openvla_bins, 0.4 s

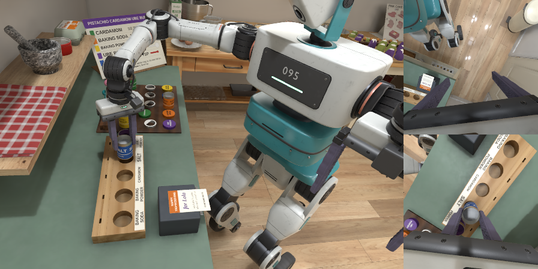R -254 27 857, -11 78 61, -80 29 -52, 49. L 262 133 453, -11 78 62, 64 53 -55, 128. Base. Camera 684, 11 -78 -62

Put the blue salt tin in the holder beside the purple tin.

128 133 133 128 128 128 78 128 128 128 128 128 128 255 128 128 128
